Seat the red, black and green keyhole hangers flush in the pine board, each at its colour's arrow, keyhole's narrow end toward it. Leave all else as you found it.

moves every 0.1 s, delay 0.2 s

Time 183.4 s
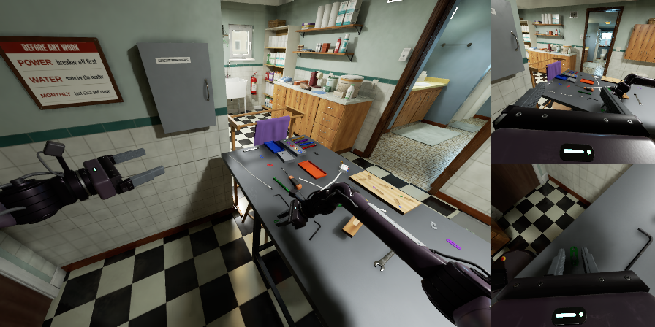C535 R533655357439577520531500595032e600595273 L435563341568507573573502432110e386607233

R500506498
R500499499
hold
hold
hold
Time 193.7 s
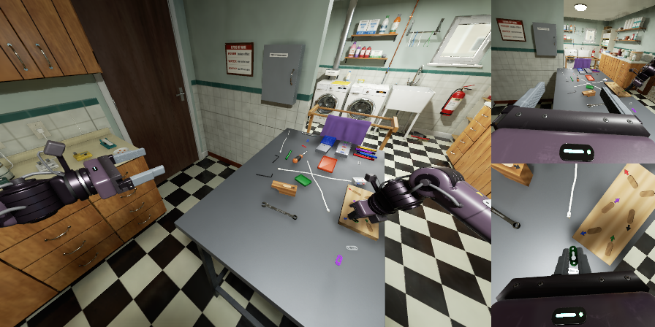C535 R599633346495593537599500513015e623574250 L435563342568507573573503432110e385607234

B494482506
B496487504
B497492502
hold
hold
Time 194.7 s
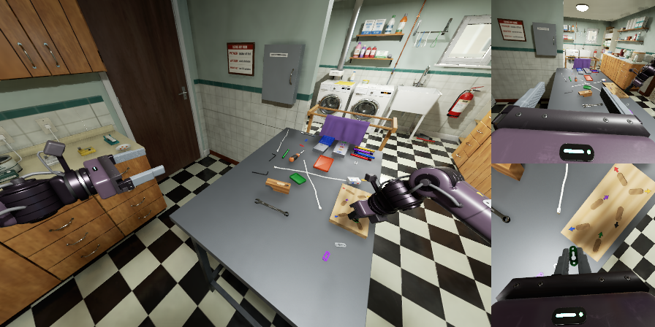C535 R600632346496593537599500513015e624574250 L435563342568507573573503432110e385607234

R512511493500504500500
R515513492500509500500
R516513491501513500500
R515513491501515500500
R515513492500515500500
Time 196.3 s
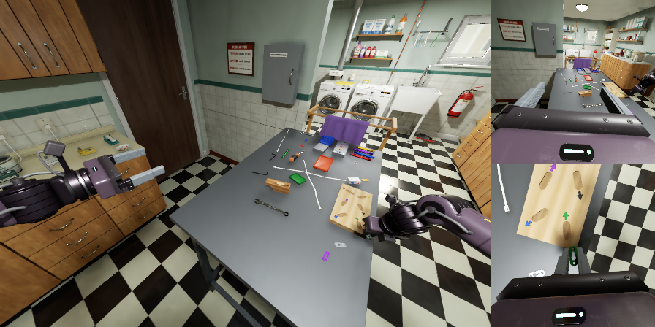C535 R615648338510593536597500474015e626574241 L435563342568507573573503432110e385607234

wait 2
R499499504
R499500510500501500500
R499500516
R500501518
R500500516501501500500
R500500511
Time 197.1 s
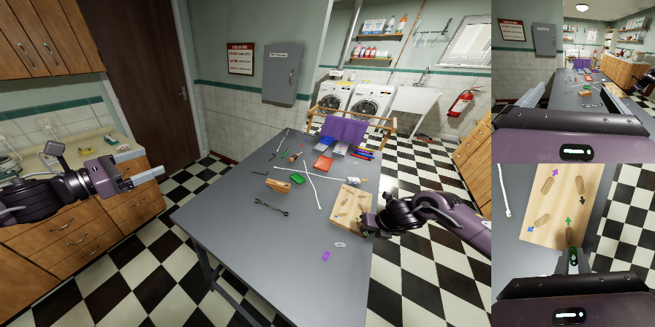C535 R615648345510593536596500473015e624577247 L435563342568507573573503432110e385607234

R501500508
R502502507
R501503505
R501503503
R501502502
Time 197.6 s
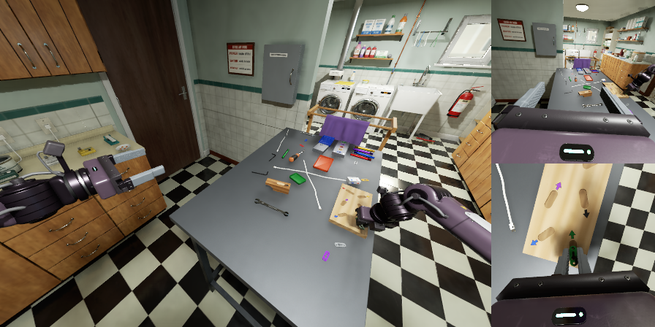C535 R616649350510593536596500472015e622579251 L435563342568507573573503432110e385607234

R500501501
R500501501
R500501501
R500502502
R500502502
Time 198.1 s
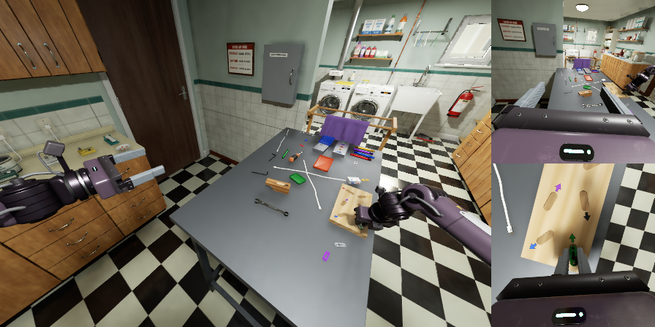C535 R616651351510593537596500472015e621580252 L435563342568507573573503432110e385607234

R500501501
R500501500
hold
R500501499
hold
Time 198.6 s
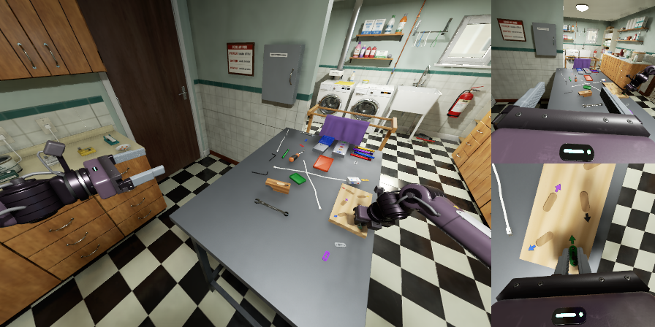C535 R616651352510592537596500472015e621580253 L435563342568507573573503432110e385607234

hold
R500500499500500500510
R500500499500500500506
hold
hold
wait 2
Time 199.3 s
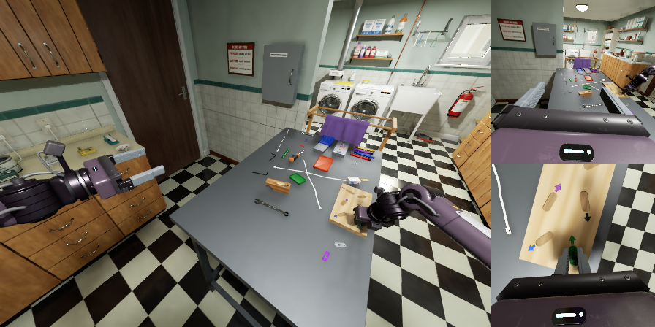C535 R616652352510592537596500472025e621580253 L435563342568507573573503432110e385607234

hold
hold
R500500499500500500488
hold
hold
hold
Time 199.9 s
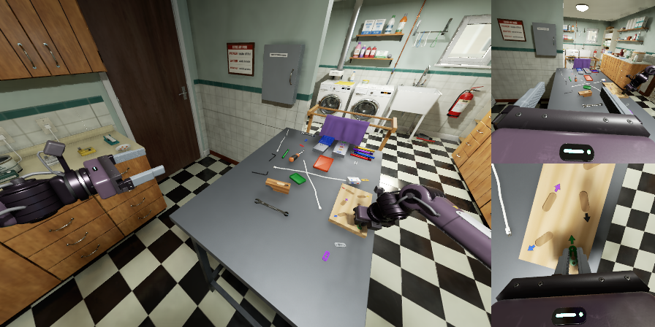C535 R617652352511592537596500472008e621580253 L435563342568507573573503432110e385607234

hold
R499501499
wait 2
R498490497500499500500
R497477494502497500522
R494465489505494499500
R490462482507491498500
R487464476508489499500
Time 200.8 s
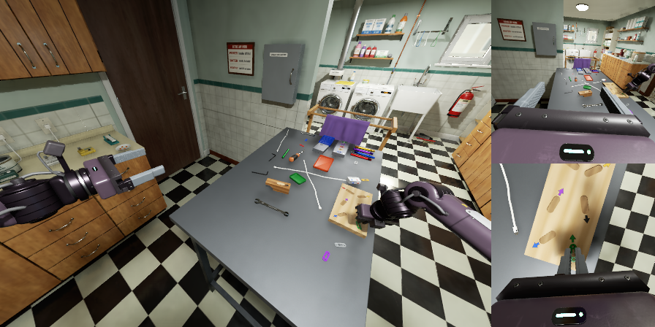C535 R614641348509590542598500479017e623577248 L435563341568507573573503432110e385607233

R484470470508489499500
R481474467509489499500
R480477465509488500500
R479478464508488501500
R479478464508489501500
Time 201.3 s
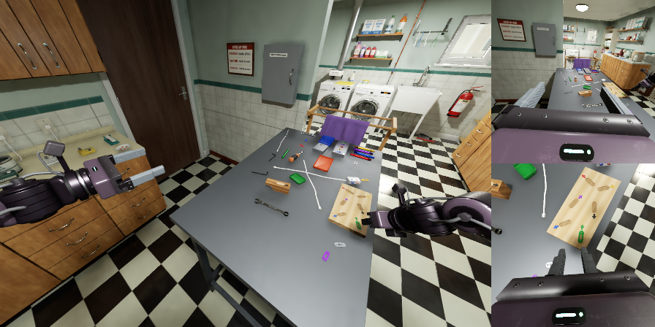C535 R605626332500582557600500500030e629557225 L435563342568507573573503432110e385607234

R479478464508489501500e486454456
R480478465508489501500e481461458
R485482472506492501500
R490487480503496501500
R495494490
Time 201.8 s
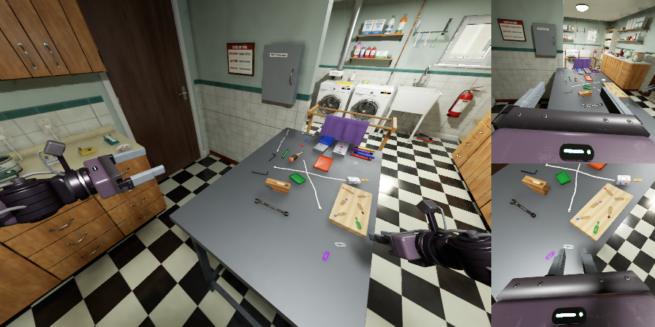C535 R595615315489574566599499517030e621534203 L435563342568507573573503432110e385607235

hold
R500500499
hold
hold
B497496503
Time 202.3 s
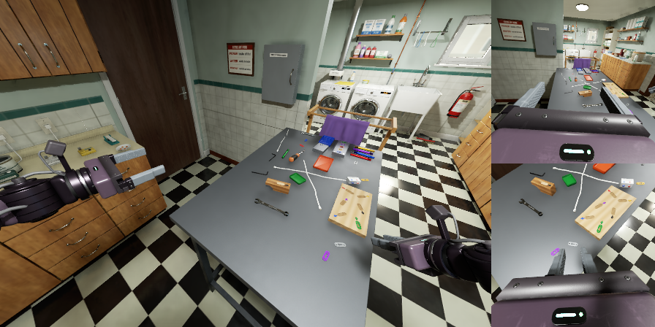C535 R594614313488574566598500518030e619532200 L435563342568507573573503432110e385607234

B491489508
B484481514
B478474519
B473468524
B468462529
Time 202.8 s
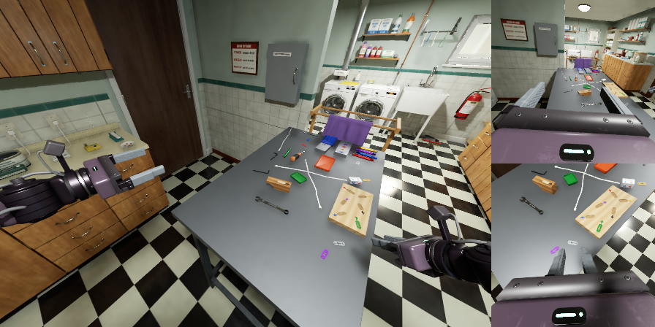C535 R595614312488574566598500518030e620531198 L436563341568507573573502432110e386607233

R501500500 B464456532
B462453535
B460451537
B458449538
B458448538
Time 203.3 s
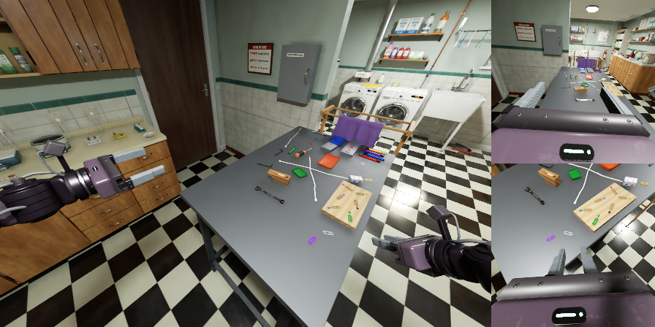C535 R594614313488574566598500518030e617532200 L435563342568507573573503432110e383607238

B459449537
B461452536
B464455534
B468460530
B471465526
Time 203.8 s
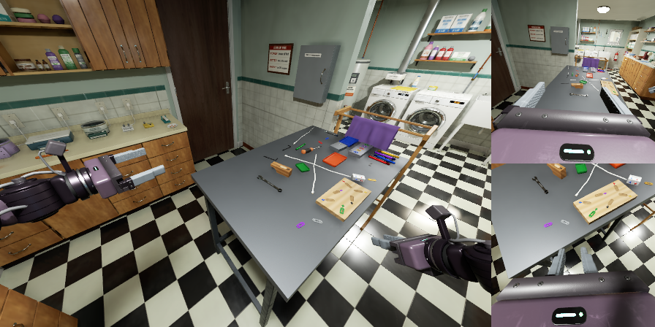C535 R594614313488574566598500518030e617532201 L435563342568507573573503432110e383607239

B476471521
B482478516
B488486511
B494494505
B499497502
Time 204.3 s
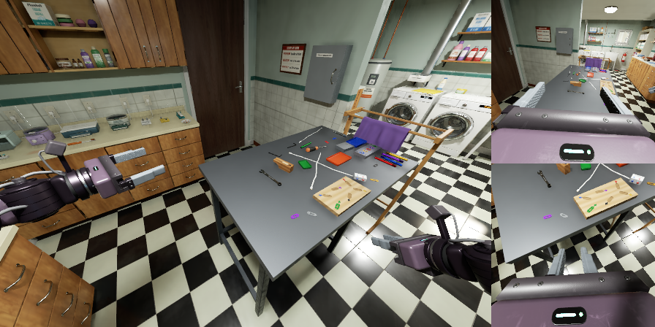C535 R594614313488574566598500518030e618532201 L435563342568507573573503432110e384607235

B502496501
B503491502
B505486503
B506481504
B508477504
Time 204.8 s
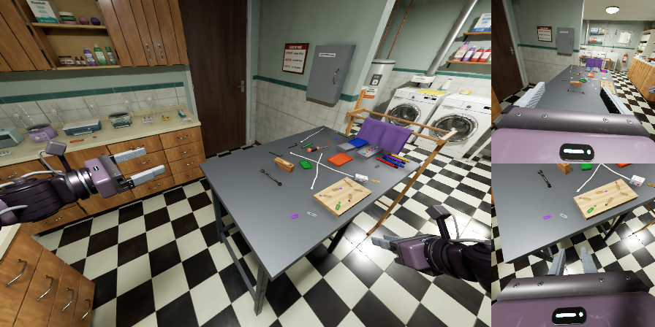C535 R595614313488574566598500518030e619532199 L435563342568507573573502432110e385607234

B509474505
B511470507
B512466508
B513462508
B514459509
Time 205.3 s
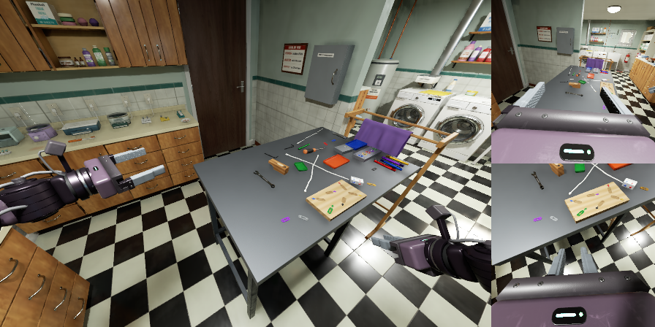C535 R594614313488574566598500518030e618532199 L435563342568507573573502432110e384607234

B516456510
B517453510
B518449511
B519446512
B521443512
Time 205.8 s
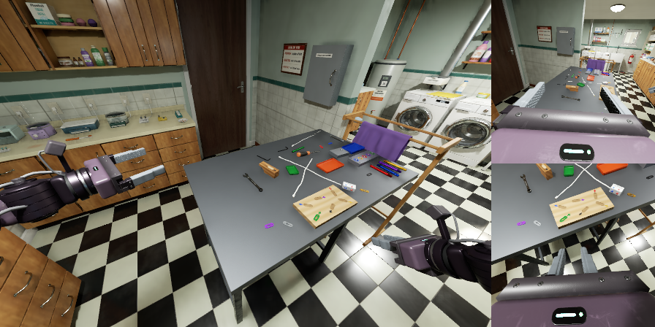C535 R594614313488574566598500518030e620532200 L435563342568507573573502432110e386607234

B521441512
B522439513
B523438514
B523437514
B523435514
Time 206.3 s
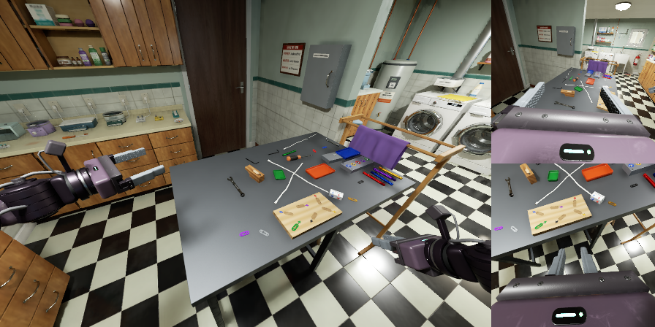C535 R594614313488574566598500518030e619532200 L435563342568507573573503432110e385607235

B524434515
B525433515
B524432515
B524432514
B525432515
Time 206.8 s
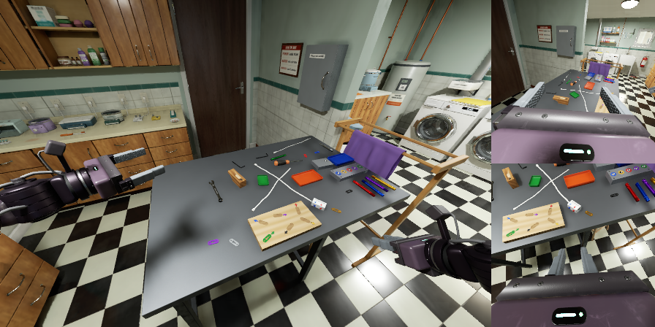C535 R594614313488574566598500518030e615532198 L435563342568507573573503432110e381607234

B525433515
B524433515
B523434514
B523435514
B523437514
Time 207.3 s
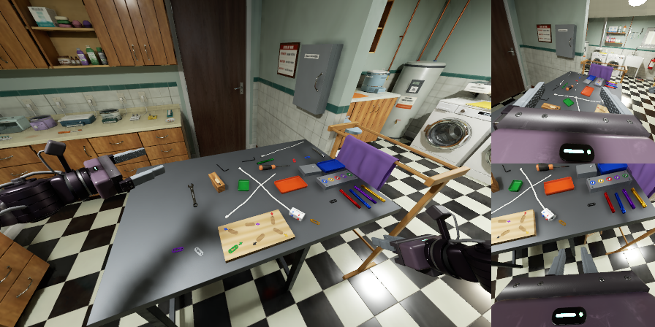C535 R594614313488574566598500518030e619532200 L435563342568507573573503432110e385607234

B522439513
B521440513
B521443513
B520445512
B519448511
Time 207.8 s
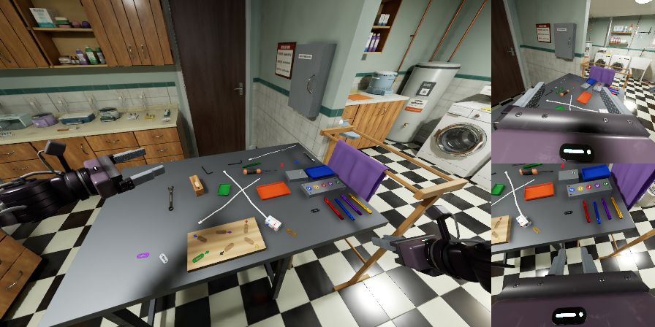C535 R594614313488574566598500518030e619532200 L435563342568507573573503432110e385607234

B518451511
B517453510
B515456509
B514460509
B512465508
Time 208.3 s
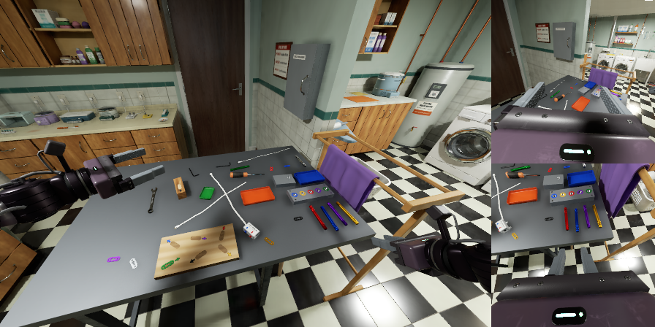C535 R594614313488574566598500518030e617532198 L435563342568507573573503432110e382607234

B511468507
B510472506
B509476505
B507480504
B505484504
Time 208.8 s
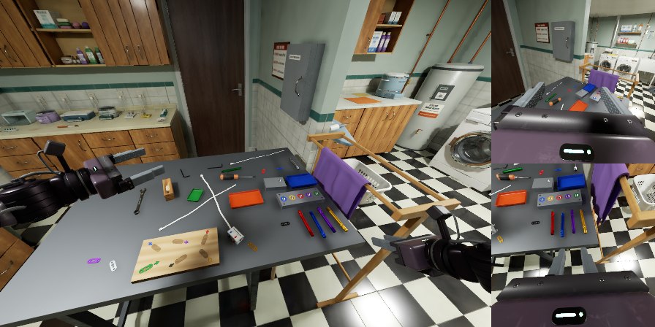C535 R594614313488574566598500518030e618532199 L435563342568507573573503432110e384607234

B504488503
B503492501
hold
hold
hold
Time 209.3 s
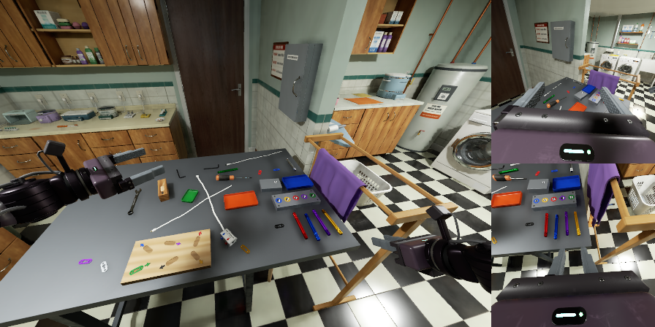C535 R594614313488574566598500518030e619532200 L435563342568507573573503432110e384607234

hold
hold
hold
L511507500500501501460
L522516501499502501460
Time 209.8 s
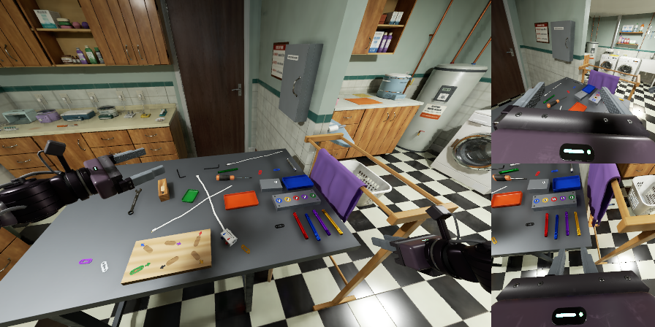C535 R594614313488574566598500518030e619532200 L435563342568507573573503432110e385607234

L531523502497505502460
L538528503496508504500
L540529503495509505500
L540530503495509505460
L540531502495508506460
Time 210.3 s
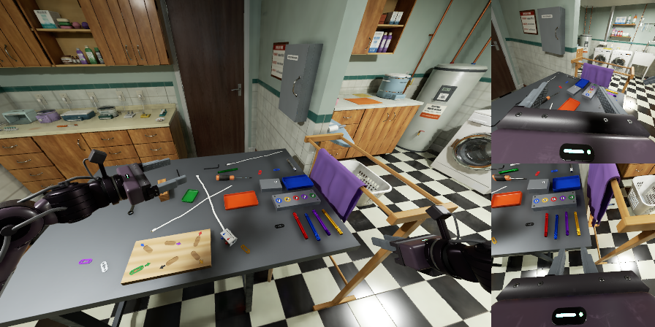C535 R594614313488574566598500518030e619532200 L455578344576517563564502423076e384605238

L540531502495507507463e497492526
L539530502495507508500e502496531
L539530503495507507500
L539530503495507507500
L539530502495507508500
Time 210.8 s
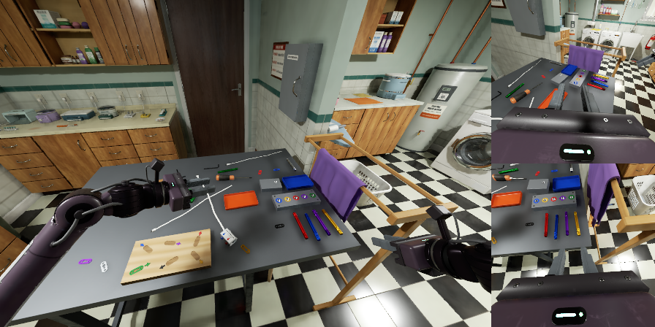C535 R594614313488574566598500518030e619532199 L478595346580533550552502415032e384602252

L539530502495507508500
L539530503496507509500
L539530503496506509500e532509533
L539530502496506508500
L539530502496506508500
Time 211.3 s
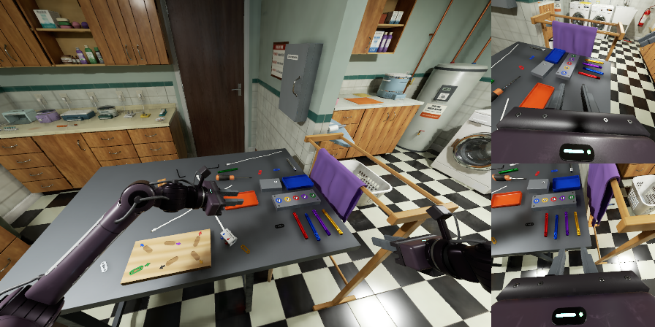C535 R594614313488574566598500518030e619532199 L497611348580548537542502409032e396606271

L538530503496506509500
L537530503496506509500
L536530503497506509500
L535532502498506509500
L533534502498506509500
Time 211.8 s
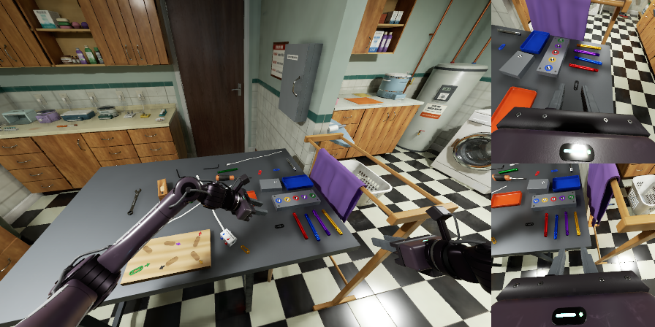C535 R594614312488574566598500518030e619532199 L521631350573564522529501404032e415606286

L529537502497506509500
L524538501497506509500e537496513
L517532501499504506500
L511523500
L505511499500500501500
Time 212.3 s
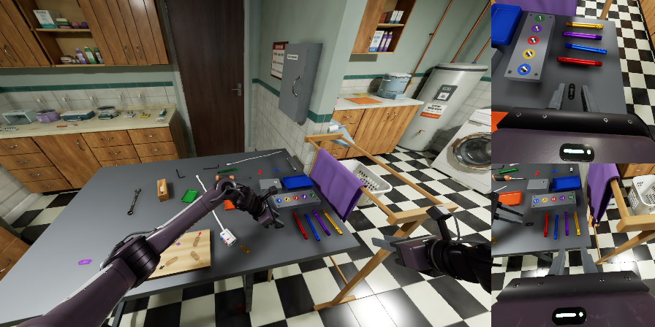C535 R594614312488574566598500518030e618531199 L534649351565575513519500402032e433604294

hold
hold
hold
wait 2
L498499499
hold
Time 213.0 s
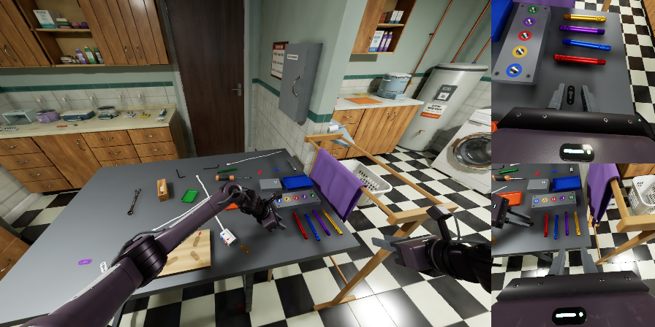C535 R594614312488574566598500518030e618532199 L536652352564576513519500402032e435604294

L498498499
hold
L499499499
hold
L499501499
L498503500500499499500
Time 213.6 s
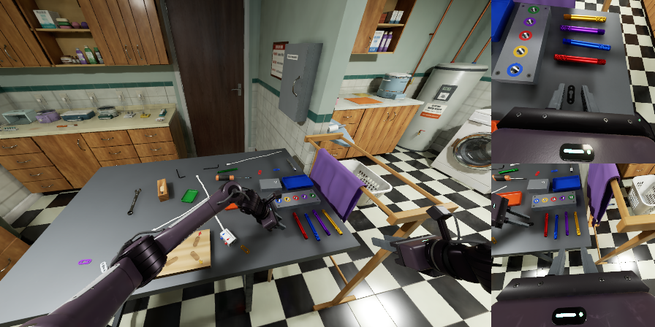C535 R594614312488574566598500518030e618531199 L536652352564576513519500402032e435604294

L498504501
L497504501500499500500
L498504500
L499505499
L499504499
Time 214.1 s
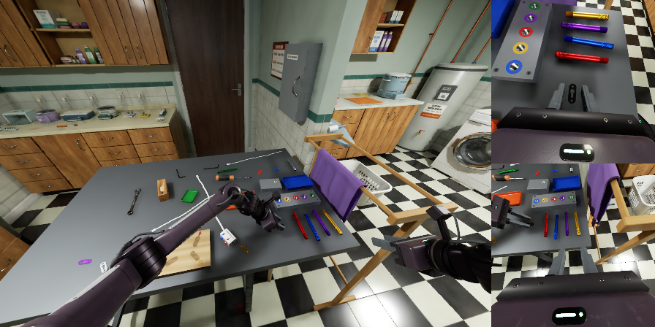C535 R594614312488574566598500518030e619531199 L535655352564575513521500402032e434605293

L499503499
L499503499
L499499499
hold
hold
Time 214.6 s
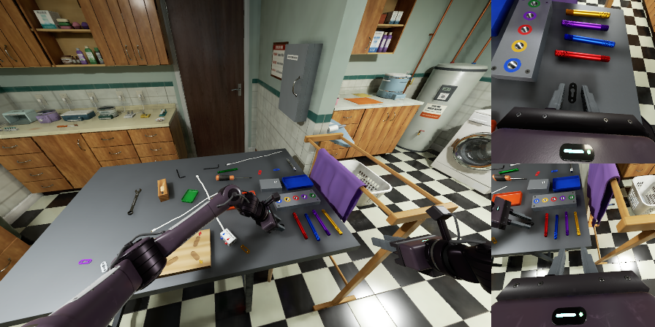C535 R594614313488574566598500518030e619532199 L535655352564575513520500402031e435605293

hold
hold
hold
L499499499500500500468
L499500499
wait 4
